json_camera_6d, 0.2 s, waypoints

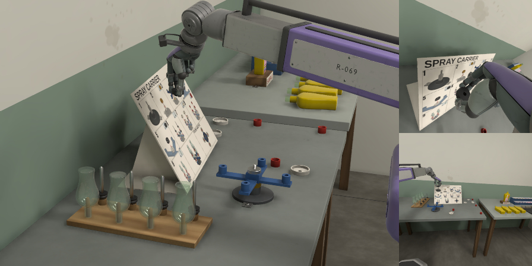R -59 -114 1683, -3 94 33, -35 -32 88, 24, tips 16 26 122, 24 64 123, 6 67 123, -8 28 64, -17 31 56. Base. Camera 720, 2 -94 -33
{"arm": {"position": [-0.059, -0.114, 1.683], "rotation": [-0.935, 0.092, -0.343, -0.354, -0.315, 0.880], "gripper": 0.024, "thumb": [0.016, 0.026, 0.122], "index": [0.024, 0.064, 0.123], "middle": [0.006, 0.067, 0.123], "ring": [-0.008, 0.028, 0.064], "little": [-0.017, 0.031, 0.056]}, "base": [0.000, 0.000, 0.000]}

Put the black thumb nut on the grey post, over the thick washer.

{"arm": {"position": [-0.002, -0.101, 1.705], "rotation": [-0.925, 0.109, -0.363, -0.379, -0.314, 0.871], "gripper": 0.009, "thumb": [0.018, 0.039, 0.118], "index": [0.023, 0.056, 0.121], "middle": [0.006, 0.062, 0.121], "ring": [-0.008, 0.029, 0.063], "little": [-0.017, 0.030, 0.057]}, "base": [0.000, 0.000, 0.000]}
